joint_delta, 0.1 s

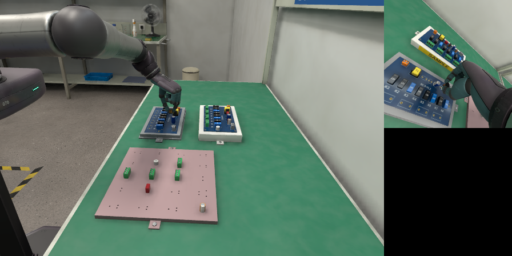R joints 14 85 76 102 54 -78 -82, 527 269 70, 0 -1 -100, 100 -2 0, 2, tips 15 34 124, 16 58 126, 7 44 67, -10 42 60, -21 40 54. Torso joints 731. Base. Camera 646 -589 422, -4 89 -45, 100 6 2

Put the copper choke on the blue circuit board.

R437525486435488504509498t501505499i501495499m500500500r500500499l501500500 B500500500
